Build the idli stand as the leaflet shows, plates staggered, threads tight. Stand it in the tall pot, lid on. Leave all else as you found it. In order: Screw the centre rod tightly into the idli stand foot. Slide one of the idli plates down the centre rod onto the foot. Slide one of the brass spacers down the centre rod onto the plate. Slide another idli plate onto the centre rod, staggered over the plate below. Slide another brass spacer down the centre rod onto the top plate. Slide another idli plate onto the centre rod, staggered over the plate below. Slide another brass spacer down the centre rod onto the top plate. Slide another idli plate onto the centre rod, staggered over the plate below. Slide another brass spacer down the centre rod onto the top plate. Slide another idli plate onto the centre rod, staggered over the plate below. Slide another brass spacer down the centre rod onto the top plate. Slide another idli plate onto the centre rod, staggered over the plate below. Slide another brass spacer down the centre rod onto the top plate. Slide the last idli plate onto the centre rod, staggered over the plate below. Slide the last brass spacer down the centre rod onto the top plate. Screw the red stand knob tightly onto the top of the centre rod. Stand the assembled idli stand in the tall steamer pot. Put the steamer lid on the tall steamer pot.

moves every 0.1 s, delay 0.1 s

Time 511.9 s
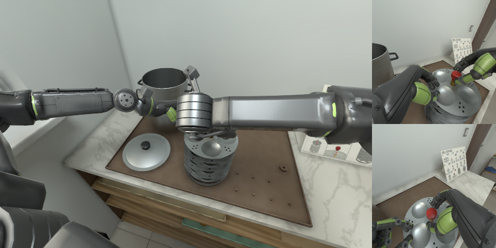C543 R521585338485585551597503524044t514517624i524576626m506576626r490540561l479540555e574536284 L502595348564569467444513418008t515464624i524441626m507442625r490460566l478461559e393550307

R501499498500499500500
R501499499500492500500r500500502l500500502
R502499499500483500500
R504500500500473501500 Lm499500500
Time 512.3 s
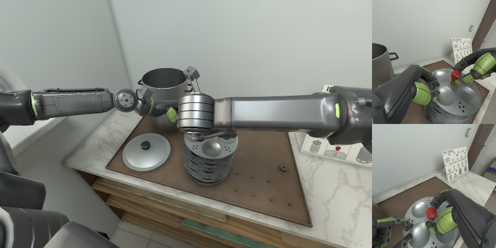C543 R521585338482585550596503529043t515518624i524576626m506576626r490540565l479539558e576536283 L502595348564569467444513418008t515464624i524441626m507442625r490460566l478461559e394550307

R504500501499464501500
R504499501500463501500
R503499500500468501500
R501499500500478500500
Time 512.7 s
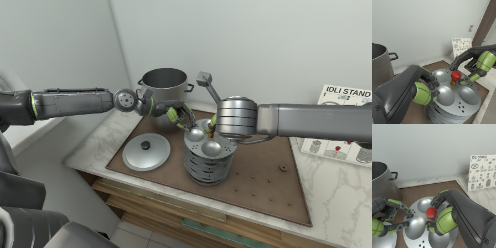C543 R521585338461585535571503570043t515518624i524576626m506576626r490540566l479538559e593537276 L502595348564569467444513418008t515464624i524441626m506442625r490460566l478461559e393550307

R500498500501487500500
R500498500501494501500
Lm500500501
hold
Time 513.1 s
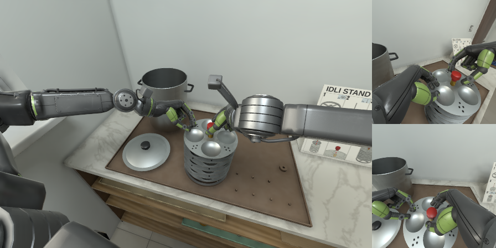C543 R521585338454585526553503585043t515518624i524576626m506576626r490540566l479538559e599539272 L502594348564569467444513418008t515464624i524441626m506441625r490460566l478461559e393550307

hold
R500500498t500504501i500495500m500494500
R500500498499500500500
Rt500505500i500494500m500494500
Rt500506500i500494500m500494500
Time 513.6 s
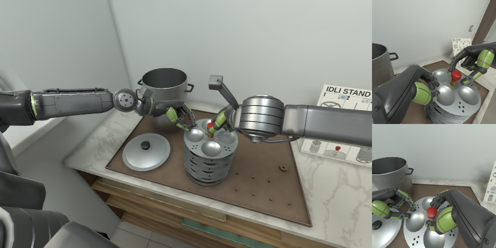C543 R521585338453585525553504585036t515521625i524572626m506571626r490540566l479538559e599539272 L502594348564569467444513418008t515464624i524441626m506442625r490460566l478461559e393550307

Rt500506500i500494500m500499500
Rt500505500i499500500m500500499
Rt500502499i499497499m500497499
R500499498500501500500t501515496i499490498m500490497r500500499l500501499
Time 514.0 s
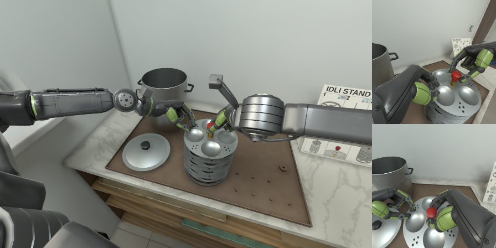C543 R521585338453585525553504585028t515526625i524569626m506570626r490540566l479538559e599539272 L502594348564569467444513418008t515464624i524441626m506442625r490460566l478461559e393550307

R500499498501509499500t503528490i498482495m499483494r500500497l500501498
R499499497501519499500t505538483i497478492m499479491l501500497
R499499496500525500500r500500497l501501497
R499499496500527500500i497479492m499479490r500500497
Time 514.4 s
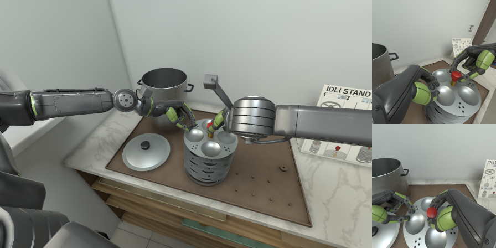C543 R521585338458585532564503577024t513529624i524567626m506568626r490540563l479539557e595538275 L502594348564569467444513418008t515464624i524441626m506442625r490460566l478461559e393550307

R500499496500528499500t510535484m499477490r500500497l500500498
R501499496500528499500i495478492m499475489r500500497l500500498
R501499497500527499500t514533486r500500497l500500498
R500499497501523499500
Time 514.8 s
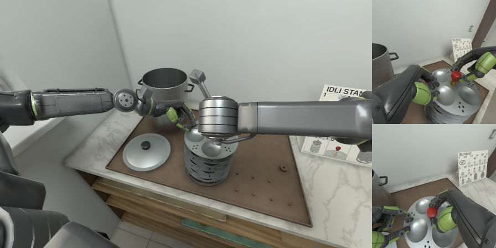C543 R521585338473585545589504546021t507532622i526567626m508569626r491540560l479540554e582536281 L502594348564569467444513418008t515464624i524441626m506441626r490460566l478461559e394550307

R501500497501515499500t518532486i495477491m496475488r499501498l500501498
R501500498t519533486
Rt519533485i496476491m496479490
Rt520534485r500501499l500501499
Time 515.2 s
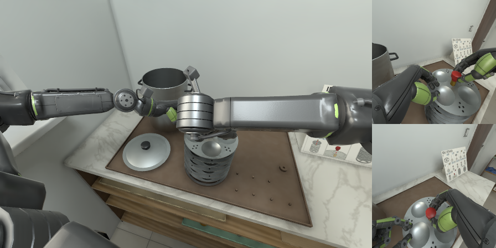C543 R521585338484585550597503525020t507532622i525567626m508566626r490541557l479541552e575536284 L502594348564569467444513418008t515464624i524441626m506441625r490460566l478461559e393550307

Rt515526490i496482494m499486494
Rt504509498i498494499m502498500
Rt499499500i500501500m503505502r500499501l500499501
Rt499497500i500503500m502507502
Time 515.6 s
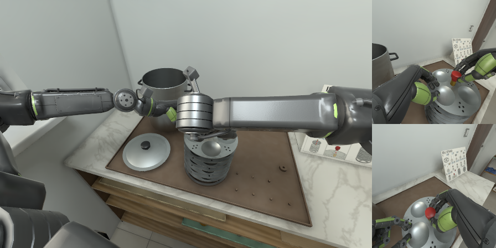C543 R521585337485585550597503525019t508531623i525568626m505562624r490542556l478542551e574536284 L502594349564569467444513418008t515464624i524441626m506441625r490460566l478461559e393550308

Rt499495500i500504499m501508501
Rt504487501i499510499m501514500r500500503l501498502
Rt508486501i499507499m500509499r500499504l501499505
Rt506492501i499503500m500504500
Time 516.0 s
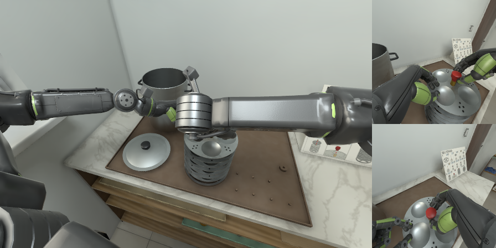C543 R521585338485585550597503525034t508524623i525574626m507573625r490540558l478540552e574536284 L502595348564569467444513418008t515464624i524441626m506442625r490460566l478461559e393550307

Rt504498501r500500505l500499503
Rl500499502
Rt501501500r500501503l500500502 L501501498
Rr500500502l501500502 L501497498
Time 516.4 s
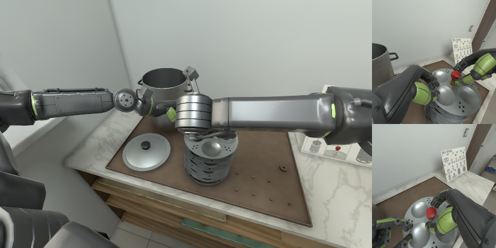C543 R521585338485585551597503525045t514516624i524577626m507577625r490540564l478539557e574536284 L502594348564569467444513418008t515464624i524441626m506442625r490460566l478461559e393550307

L500491498500500501500
L500487498
L501487497
L501491497
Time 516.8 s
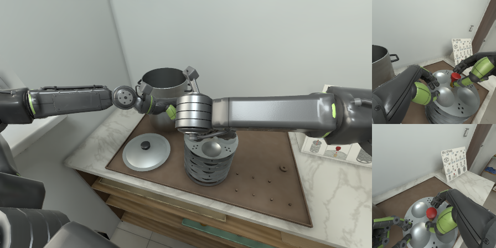C543 R521585338485585550597503525044t515517624i524577626m507577625r490540566l479538559e574536284 L502592348564570467444512418008t515464624i524441626m506442626r490460566l478461559e393549307

hold
hold
hold
R503491492500498500500t500512500i500487500m500488500
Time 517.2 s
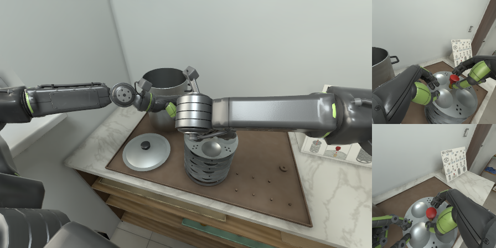C543 R521585338485585550597503525045t515517624i524577626m507577625r490540566l479538559e574536284 L502590348564570467444512418008t515464624i524441626m506442626r490460566l478461559e393549306

R506482484499495500500e511479490 Lt500506501i500494500m500494500
R511470473499492499500t500511500i499488500m500488500e517458479 L502494498503503503500t500518501i500482500m500482500
R515459463499490499500t500503500e522448468 L504488497507506506500t500518500i500483500m500482500
R517452457498488499500t500503500e530455462 L511481495511510509500
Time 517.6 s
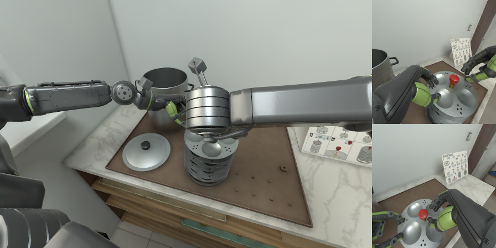C543 R524576329481586548594502534019t515529624i524563626m507563626r490540566l479538559e579526279 L502588348561572467441513420031t515476625i524430626m506430626r490460566l478461559e393548306

R518451455498486498500i500497499m500498499 L518477492514514512500
R524453455498485498500t501511497i499494498m499494498r500501498l500501499 L525477490515515514500
R532459455497485498500t500502500i501500500m499500500r500501500l500501500 L528479490514514514500e530471518
R543472457497485498500i501502501m500502501r500500501l500500501 L526482490513513512500e530473515
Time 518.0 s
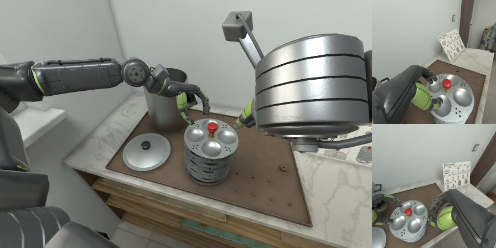C543 R533555310474587541585500553007t515536623i523558625m506558624r490540565l479539559e595511261 L510580345540588473424515437045t514483624i524423626m506422626r490460566l478461559e401540313

R552486462497484499500 L522485491512512510500e527478511
R557499475498484499500i500501500 L516490492510510509500
R559508489498485498500t500499500 L510496493508508507500
R552513503498487498500 L506506492505505504500
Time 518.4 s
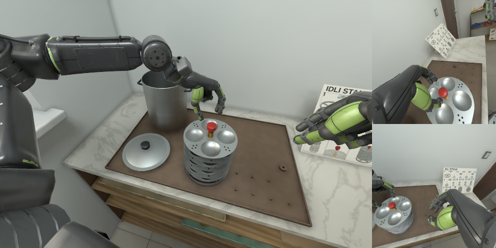C543 R555551296467589532570500571013t515533624i524561626m506561626r490540566l479539560e619521236 L518575343521596483412511454046t514483624i524423626m506422626r490460566l478461559e412530319

R543515513498489498500 L503515491
R533514515499491498500 L501516493
R525511513500493499500 L500511495500500500500
R517507508500495499500 L500505496
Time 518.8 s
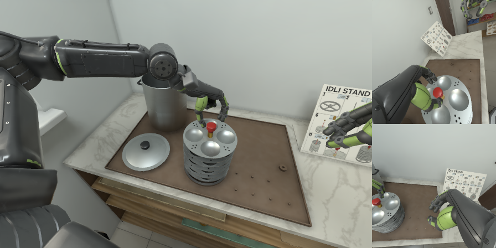C543 R574558301465591524558501581014t515532624i524561625m506562626r490540566l479539560e628538220 L520580340518597485410510457046t514483624i524423626m506422626r490460566l478461559e415529320

R511504504500497499500
R505501502
R501500500
hold
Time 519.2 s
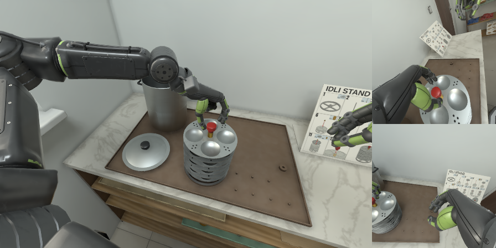C543 R578560303465591523555500584014t515532624i524561625m506562626r490540566l479539560e629541217 L520581339518597485410510457046t514483624i524423626m506422626r490460566l478461559e415529320

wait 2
L499499499
R498498499 L498499500
hold
R498499499
hold
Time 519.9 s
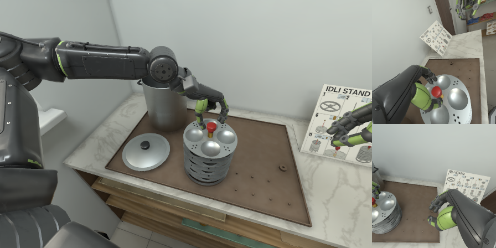C543 R578559303465591523555500583014t515532624i524561625m506562626r490540566l479539560e629541217 L520581339518597485410510457046t514483624i524423626m506422626r490460566l478461559e415530320

hold
L499505501
L498511503
L498513502
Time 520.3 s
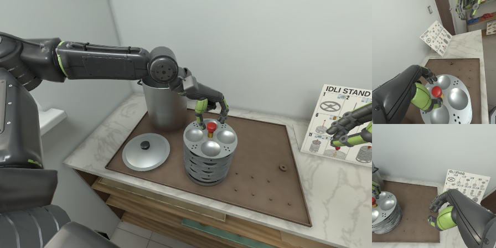C543 R578559303465591523555500583014t515532624i524561625m506562626r490540566l479539560e629541217 L520582340518597485410510457046t514483624i524423626m506422626r490460566l478461559e415530320

L499511500t501494500i500506499m500506499e501503502
L499510499i500506499e501500501
L499509499t500495500i500505500m500505500
L500505499t500496500i500503500m500504500
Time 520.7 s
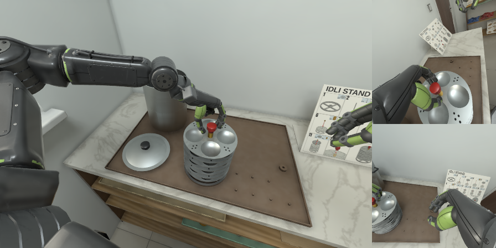C543 R578560303465591523555500583014t515532624i524561625m506562626r490540566l479539560e630541217 L519588340518597485410510457037t515479624i524428625m506427625r490460566l478461559e415532321

Lt500497500i500504500m500505500
L499499499t500497500i500504500m500505500
Lt500496500i500504500m500505500
Lt500496500i500499500m500505500
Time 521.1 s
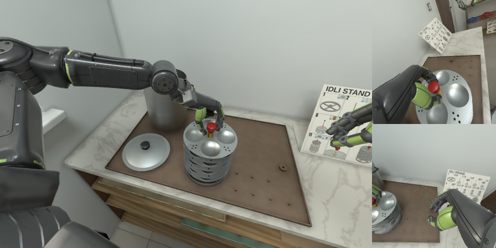C543 R578560303465591523555500583014t515532624i524561625m506562626r490540566l479539560e629541217 L519590340518597485410510457028t515475624i524432625m506433625r490460566l478461559e415532321

Lt500496500m500505500
Lt500496500m500505500
Lt500496500m500505500
Lt500496500m500506500
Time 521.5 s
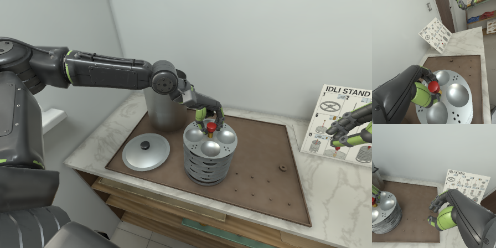C543 R578560303465591523555500583014t515532624i524561625m506562626r490540566l479539560e629541217 L519590340518597485410510457021t515470624i524431625m506438626r490460566l478461559e415532321

Lt500499500m500502499
Lt500493498i499503500m500504498r500500499
Lt501487496i499506499m500507496r500500497l501500497
Lt501483494i499508498m500509495
Lm500509496r500500497
Li499507498r500500497l500500498
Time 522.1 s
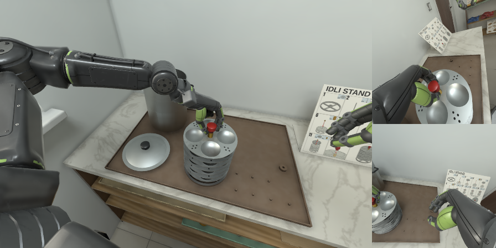C543 R578560303465591523555500583014t515532624i524561625m506562626r490540566l479539560e629541217 L519590340518597485410510457015t515467624i524433625m506440625r490460563l479461557e415532321

Ll500500498
L500496499r500500497l500499498
Lt501488497i499505499l501499498
Lt501490497i499504499m499507497r500499497l500499498
Lt501488497i499505499l500499498
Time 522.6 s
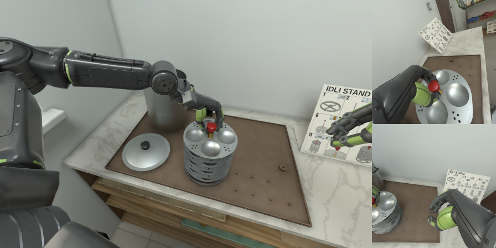C543 R578560303465591523555500583014t515532624i524561625m506562626r490540566l479539560e629541217 L519590340518597485410510457016t515467624i524433625m507440625r490460559l479460554e415532321

Lt501487496m500507497l500499498
Lt502485496i499506499m500508497r499499499
Lt502484495i499507498r499499499
Lm499509496
Lr500499499
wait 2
L500493499
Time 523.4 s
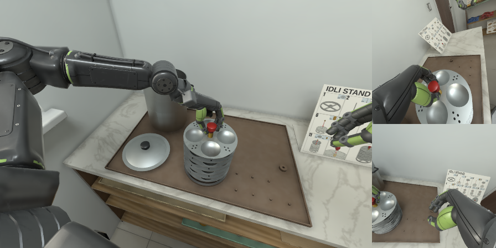C543 R578560303465591523555500583014t515532624i524561625m506562626r490540566l479539560e629541217 L519590340518597485410510457015t515468624i523433625m505441625r490458556l478458551e415532321

L499489499
L499485500
L498480501500498499500
L497473502500496499500
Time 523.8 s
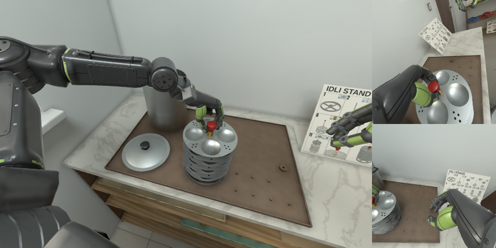C543 R578560303465591523555500583014t515532624i524561625m506562626r490540566l479539560e629541216 L519587340518597485410510456016t515468624i523433625m505441625r490458556l478458551e415532320

L495462504501494500500
L494455507501492500500e497483491
L492454509500490500500e498482491
L491452511500488500500e497482490
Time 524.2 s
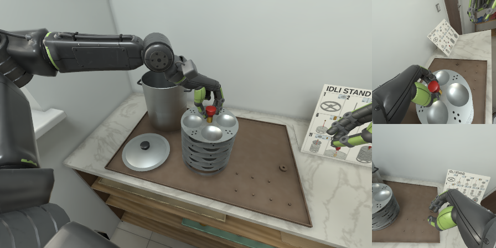C543 R578559303465591523555500583014t515532624i524561625m506562626r490540566l479539560e629541216 L517573343520597487416510447016t515468624i523433625m505441625r490458556l478458551e413527317

L490448513501487500500e500481490
L489445514501486500500e502479489
L489442515501485500500e504478489
L488441515501484500500e507478490
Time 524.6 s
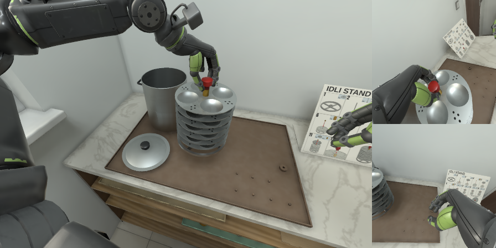C543 R578560303465591523555500583014t515532624i524561625m506562626r490540566l479539560e629541216 L513552350522597491428510431016t515468624i523433625m505441625r490458556l478458551e412519313

L487442516501483500500e509478490
L484445520501483500500e511479491
L482450524501483500500e513481492
L480457528500483500500e513483493
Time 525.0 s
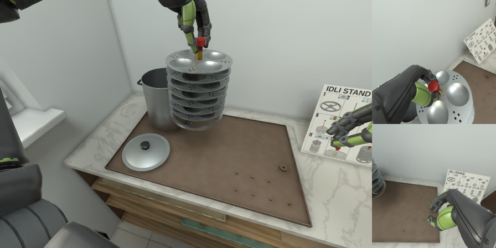C543 R578559303465591523555500583014t515532624i524561625m506562626r490540566l479539560e629541217 L506530359523597497448510415016t515468624i523433625m505441625r490458556l478458551e415510308

L478464531500483500500e514487497
L475472536501482500500e514491499
L472478539501482500500e515493501
L471485541501483500500e516496504
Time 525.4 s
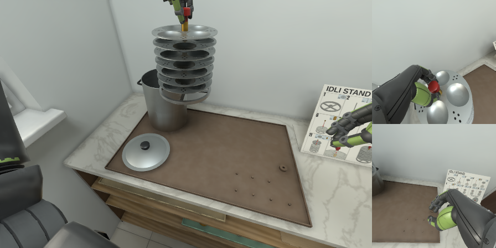C543 R578560303465591523555500583014t515532624i524561625m506562626r490540566l479539560e629541216 L496518375523597503472509404016t515468624i523433625m505441625r490458556l478458551e421505307

L471491541501483500500e516500507
L473496539501484500500e516503509
L475498536501486500500e517503509
L477499532501487500500e519503509
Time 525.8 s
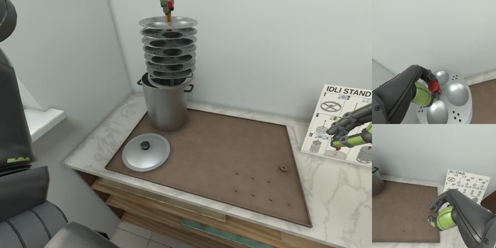C543 R578560303465591523555500583014t515532624i524561625m506562626r490540566l479539560e630541216 L484517393522597508496509400016t515468624i523433625m505441625r490458556l478458551e427505309

L480498527501489500500e519505509
L485498521501491500500e519505508
L489498516501492500500t501484495m501508497r500499499e517505508
L491497511501494501500e515505507
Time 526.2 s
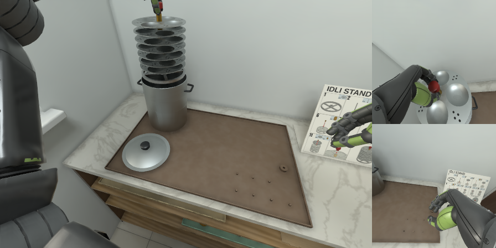C543 R577560303465591523555500583014t515532624i524561625m506562626r490540566l479539560e630541216 L475520406520597512512509401016t515468624i523433625m505441625r490458556l478458551e434506313

L494496507501496501500e513504505
L496495503501498500500e511503503
L497494500501498500500e509502502
L499494498e508501501
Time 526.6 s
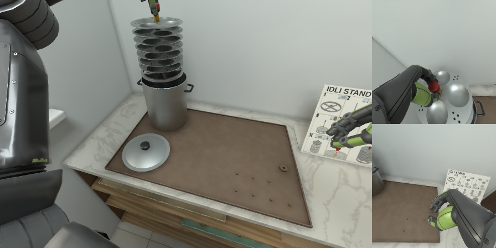C543 R577560303465591523555500583014t515532624i524561625m506562626r490540566l479539560e630541216 L472521410519597513517510402016t515468624i524433625m507440626r490457556l478458551e437508315

Le507501501
hold
hold
hold
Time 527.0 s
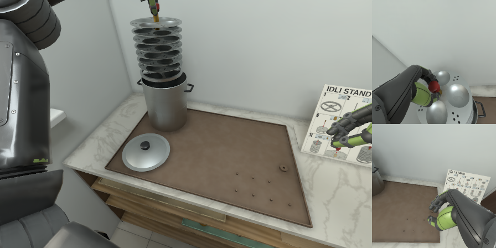C543 R577560303465591523555500583014t515532624i524561625m506562626r490540566l479539560e630541216 L472521411519597513518510402016t515468624i524433625m507440626r490457556l478458551e438508315

hold
hold
L500494494
L500494493
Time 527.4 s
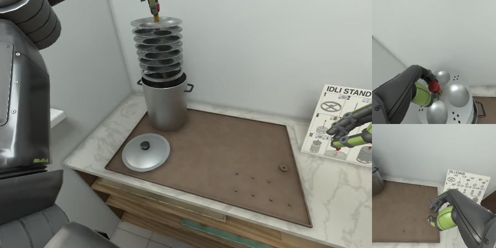C543 R577560303465591523555500583014t515532624i524561625m506562626r490540566l479539560e630541216 L472521411519597513518510402016t515468624i524433625m507440626r490457556l478458551e438508315

L500494494
hold
hold
L502496497
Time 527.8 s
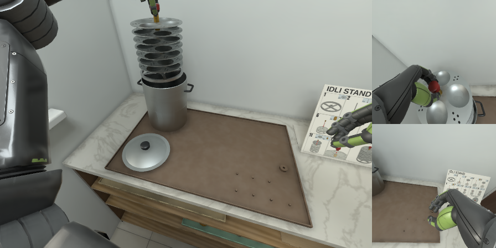C543 R577560303465591523555500583014t515532624i524561625m506562626r490540566l479539560e630541216 L472521410519597513518510402016t515468624i524433625m507440626r490457556l478458551e437508315

L503497498t503484495m499509496
L502498498
L501499497
L501501497e501502500
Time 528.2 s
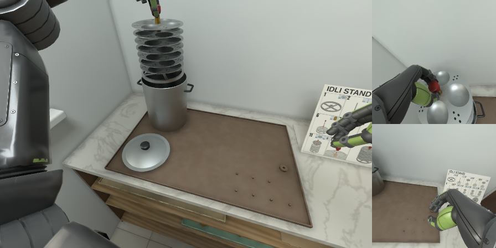C543 R577560303465591523555500583014t515532624i524561625m506562626r490540566l479539560e630541216 L473523411519597513518510402016t515468624i524433625m506441626r490457556l478458551e437508315

L502503497e501502501
L502503497e500504501
L501503497e500505502
L501501497
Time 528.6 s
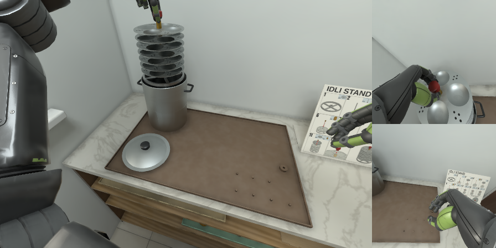C543 R577560303465591523555500583014t515532624i524561625m506562626r490540566l479539560e630541216 L474527411519597514518510402016t516468624i524433625m506441626r490457556l478458551e435509316

L500499497
L500498496
L500497496
L500495496
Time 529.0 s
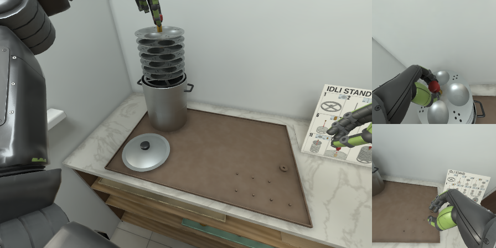C543 R577559303465591523555500583014t515532624i524561625m506562626r490540566l479539560e630541216 L474529411519597513518510402016t516468624i524433625m506441626r490457556l478458551e434510316

hold
hold
hold
hold
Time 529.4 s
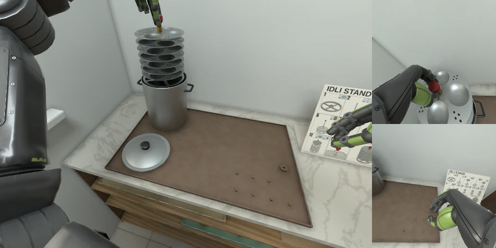C543 R577559303465591523555500583014t515532624i524561625m506562626r490540566l479539560e630541216 L474529411519597513518510402016t516468624i524433625m506441626r490457556l478458551e434510316

hold
L500501496t500484495m500508496
L500510496
L500522497
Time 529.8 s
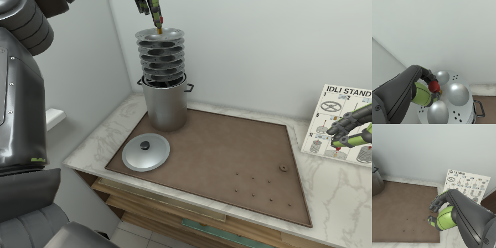C543 R577559303465591523555500583014t515532624i524561625m506562626r490540566l479539560e629541216 L474531411519597514518510402016t515468624i524433625m506441626r490457556l478458551e433511316

L499530498
L499536498500500499500
L500539497
L501542497
